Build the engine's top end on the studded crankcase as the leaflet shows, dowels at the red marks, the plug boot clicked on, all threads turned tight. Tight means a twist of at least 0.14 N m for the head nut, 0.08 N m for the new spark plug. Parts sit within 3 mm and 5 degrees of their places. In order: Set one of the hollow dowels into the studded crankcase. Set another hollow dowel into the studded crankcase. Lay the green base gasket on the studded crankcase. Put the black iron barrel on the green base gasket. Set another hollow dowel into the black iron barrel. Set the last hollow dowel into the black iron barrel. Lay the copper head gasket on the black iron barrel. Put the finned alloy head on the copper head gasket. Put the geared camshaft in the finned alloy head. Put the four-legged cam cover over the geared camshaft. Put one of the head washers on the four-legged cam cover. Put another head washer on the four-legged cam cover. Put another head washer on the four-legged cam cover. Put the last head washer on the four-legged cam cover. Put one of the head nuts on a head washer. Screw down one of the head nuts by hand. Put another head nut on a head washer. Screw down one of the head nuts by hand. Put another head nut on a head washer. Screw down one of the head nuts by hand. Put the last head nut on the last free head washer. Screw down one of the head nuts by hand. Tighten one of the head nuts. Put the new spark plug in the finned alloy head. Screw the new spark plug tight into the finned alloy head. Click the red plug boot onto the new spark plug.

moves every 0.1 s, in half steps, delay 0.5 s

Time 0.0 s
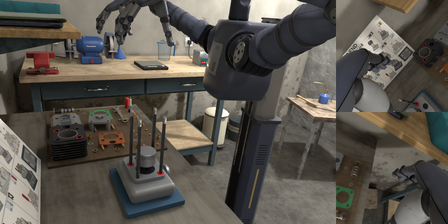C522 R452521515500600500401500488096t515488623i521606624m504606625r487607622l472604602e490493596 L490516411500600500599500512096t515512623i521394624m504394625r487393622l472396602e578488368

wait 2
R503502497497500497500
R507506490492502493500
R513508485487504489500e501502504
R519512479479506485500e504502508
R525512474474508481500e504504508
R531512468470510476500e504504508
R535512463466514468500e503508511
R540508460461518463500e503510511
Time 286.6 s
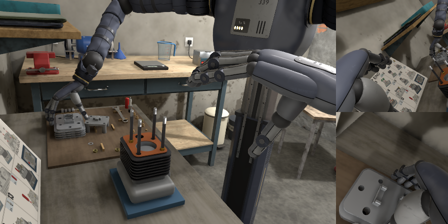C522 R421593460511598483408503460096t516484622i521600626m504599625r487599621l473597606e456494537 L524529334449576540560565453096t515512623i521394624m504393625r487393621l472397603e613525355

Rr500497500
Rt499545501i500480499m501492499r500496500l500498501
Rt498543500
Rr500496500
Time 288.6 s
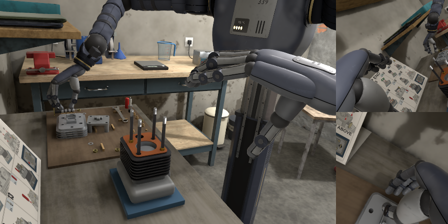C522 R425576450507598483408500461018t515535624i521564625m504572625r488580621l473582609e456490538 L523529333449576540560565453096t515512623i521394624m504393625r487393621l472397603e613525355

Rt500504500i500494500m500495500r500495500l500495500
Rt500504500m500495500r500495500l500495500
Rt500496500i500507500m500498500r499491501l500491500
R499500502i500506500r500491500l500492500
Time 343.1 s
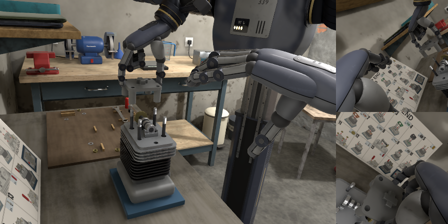C522 R490537393498600500408499460048t515504625i514589625m506545563r490543556l478542551e457481461 L524529333449576540560565453096t515512623i521394624m504393625r487393621l472397603e613525355

hold
R502504501498502499500
R501510503497502497500
R499514502
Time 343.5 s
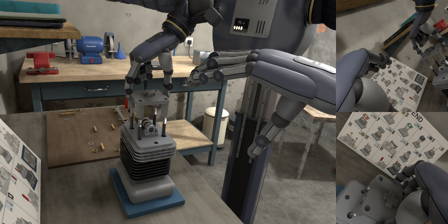C522 R493542389498600500409499459048t515504625i514589625m506545563r490543556l478542551e461484456 L523529333449576540560565453096t515512623i521394624m504393625r487393621l472397603e613525355

R499512502
R500506500
hold
hold
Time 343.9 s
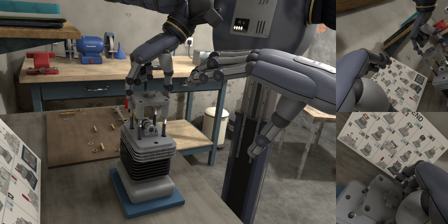C522 R494543389499600499408499460048t515504625i514589625m506545563r490543556l478542551e461484456 L524529333449576540560565453096t515512623i521394624m504393625r487393621l472397603e613525355

hold
R499514502
R499528502
R500536500
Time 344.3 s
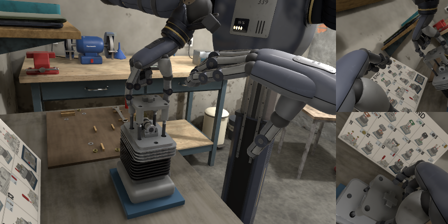C522 R494545389500600498408499460048t515504625i514589625m506545563r490543556l478542551e460486457 L523529333449576540560565453096t515512623i521394624m504393625r487393621l472397603e613525355

R500536500e503516497
R502532501e503512497
R502520501e503510497
R499510502e500504500
Rt501518500i502482500
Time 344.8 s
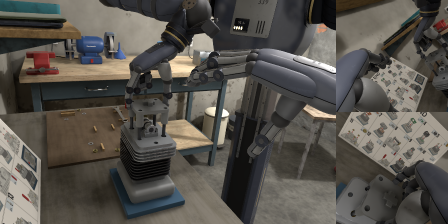C522 R494548389500600498408499460048t515504625i514589625m506545563r490543556l478542551e460488456 L524529334449576540560565453096t515512623i521394624m504393625r487393621l472397603e613525355

Rt500506500i500494500
R500500500t500499500i500501500
Rt500498500i499502500
Rt500497500i500503500
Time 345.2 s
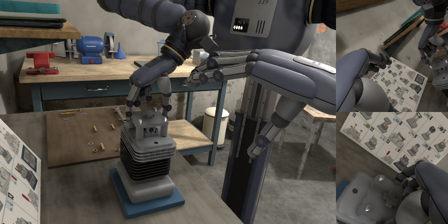C522 R494555389500600498408499460048t515504625i514589625m506545563r490543556l478542551e461491456 L524529333449576540560565453096t515512623i521394624m504393625r487393621l472397603e613525355

Rt500497500i500504500
Rt500495500i500506500m500499505r500500503l500498504
Rt500497500m500498507r500499504l500499503
Ri501502500m500498508r500498507l501498506
Rm500500506r500499504l501500503
Rm500500504r500501503l500500503
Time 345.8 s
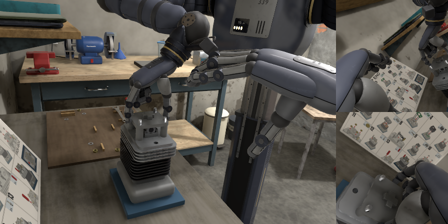C522 R494555389500600498408499460054t514500624i514592625m506545563r490543556l478542551e461491456 L524529333449576540560565453096t515512623i521394624m504393625r487393621l472397603e613525355

Rr500500502l500500502
Rm500500501r500500502
hold
Rr500499501l500500501
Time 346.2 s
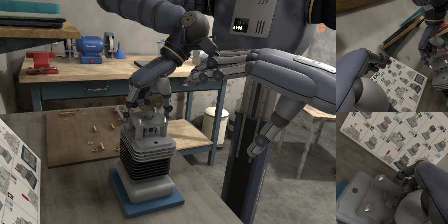C522 R494555389500600498408499460059t514496624i515597625m506543571r490541562l478540556e461491456 L524529333449576540560565453096t515512623i521394624m504393625r487393621l472397603e613525355

R500498500r500499501
R500488500
R499476502r500500501
R501466503l501499501
R501462503
R502466501
R500476500
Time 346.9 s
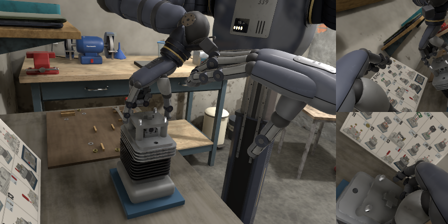C522 R494555389500600498408499460059t514496624i515597625m506543574r490540565l478540559e461491456 L524529333449576540560565453096t515512623i521394624m504393625r487393621l472397603e613525355

R500488500
R500496500
hold
hold
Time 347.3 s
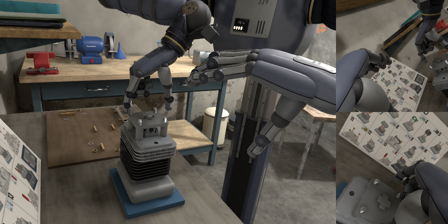C522 R494550389500600498408499460059t514496624i515597625m506543574r490540566l479539560e460488456 L524529333449576540560565453096t515512623i521394624m504393625r487393621l472397603e613525355

Ri500501500
Rt501498500i500503500
Rt501495499i500506499
Rt501493499i500507499
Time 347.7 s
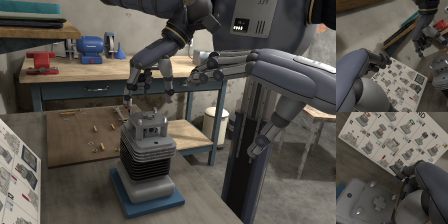C522 R494545389500600498408499460059t514496624i515598625m506543574r490540566l479539560e460486457 L524529333449576540560565453096t515512623i521394624m504393625r487393621l472397603e613525355

Rt500493499
hold
hold
Ri500502499
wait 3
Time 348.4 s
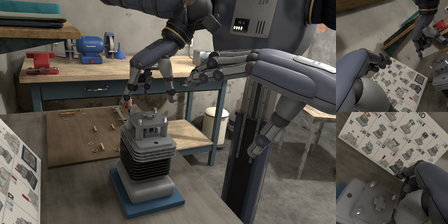C522 R494545389500600498408499460071t515488623i515604624m506543574r490540566l479539560e460486457 L524529333449576540560565453096t515512623i521394624m504393625r487393621l472397603e613525355

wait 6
R490504512t500502501i500502500
R478510523500498500500t500506502i500499500
R471514533t500505501i500499500e479498535
R468516536500496500500t500503501i500496501
R468518536t500502501i500495501
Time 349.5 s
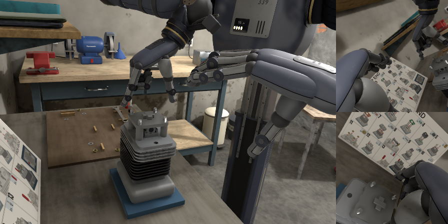C522 R494545389500600498408499460070t515487623i515601625m506543574r490540566l479539560e460486457 L524529333449576540560565453096t515512623i521394624m504393625r487393621l472397603e613525355

R468518536500496500500t500508502i500489502m500500498r500500498l500501498
R468520534500496500500t500504500i500497500m500500501r500499500l500501500
R471522533502494501500i500499499m500500501r500500501
R471524533502494501500t500499499i500501499r500500501l500500501
